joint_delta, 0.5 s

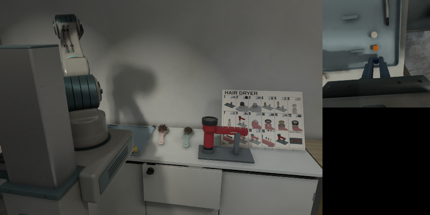R joints -36 51 -5 122 29 8 94, 404 214 30, 1 1 -100, -100 -1 -1, 13. Torso joints 584. Base. Camera -568 -400 557, 93 20 -31, 21 -98 -2

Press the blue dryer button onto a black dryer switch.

R606385489589435525445494 B500500500
